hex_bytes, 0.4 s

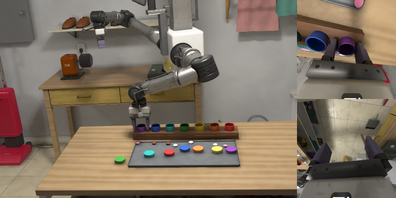R -332 432 2343, 0 100 0, -18 0 98, 94. L -91 705 1648, 0 100 0, -99 0 12, 52. Base. Camera 763, -3 33 94, 100 8 0

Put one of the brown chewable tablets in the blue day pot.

8008008008008008000008018007DE7F58038007C5800800800
